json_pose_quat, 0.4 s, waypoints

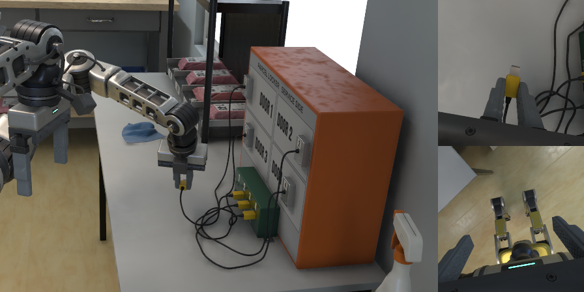R 279 -9 330, 0 0 -100, 0 -100 0, 110. L 380 488 84, -4 34 -94, 99 11 0, 17. Base. Camera 720 -813 782, -18 90 -40, 97 22 7
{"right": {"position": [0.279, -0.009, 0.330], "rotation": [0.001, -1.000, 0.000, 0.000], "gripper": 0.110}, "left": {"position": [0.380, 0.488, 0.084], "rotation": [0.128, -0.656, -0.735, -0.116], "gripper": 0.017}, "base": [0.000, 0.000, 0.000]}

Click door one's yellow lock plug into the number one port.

{"left": {"position": [0.410, 0.530, 0.081], "rotation": [0.077, -0.881, -0.439, -0.157], "gripper": 0.000}}
